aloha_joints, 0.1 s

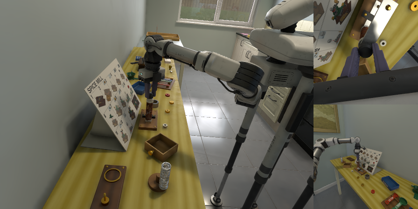R joints -66 118 81 98 61 94 -169, 708 86 1024, 0 0 -100, -73 -68 0, 26. Torso joints 548. Camera 664 874 1402, 1 -88 -48, -99 -6 8
[-1.148, 2.067, 1.408, 1.718, 1.056, 1.642, -2.951, 0.24, 0.548]

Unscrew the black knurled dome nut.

[-1.148, 2.066, 1.407, 1.718, 1.057, 1.642, -2.947, 0.37, 0.548]
